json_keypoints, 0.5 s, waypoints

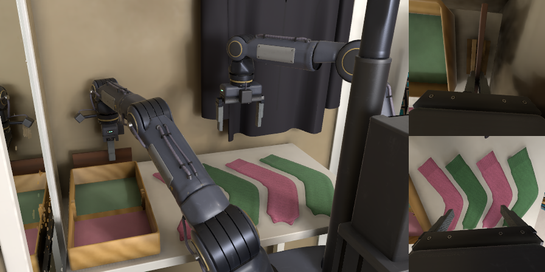R 445 19 202, 0 0 -100, 0 -100 0, 110. L 640 383 59, 0 0 -100, 100 0 0, 7. Base. Camera -502 424 580, 88 -28 -38, -30 -95 1
{"right": {"points": [445.4, 19.1, 321.5, 445.1, 83.9, 201.4, 445.1, -46.1, 201.7]}, "left": {"points": [640.1, 382.8, 178.8, 653.9, 383.1, 58.8, 626.5, 383.2, 58.7]}, "base": [0.0, 0.0, 0.000]}

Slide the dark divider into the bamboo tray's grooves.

{"right": {"points": [445.6, 19.2, 321.5, 445.2, 83.9, 201.3, 445.2, -46.1, 201.7]}, "left": {"points": [623.8, 383.4, 240.7, 633.8, 383.7, 120.8, 613.8, 383.8, 120.7]}, "base": [-0.1, -0.2, 0.000]}
